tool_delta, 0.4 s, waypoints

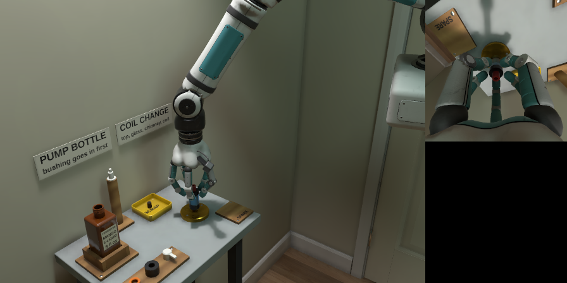R -66 564 892, 0 100 0, -89 0 45, 35, tips 0 -26 147, 24 -8 146, 15 20 146, -15 21 146, -25 -8 147. Camera 641, -1 43 90, 100 3 0

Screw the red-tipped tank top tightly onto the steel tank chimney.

R500500499500500403501t500500500i500500500m500500500r499500499l500500500
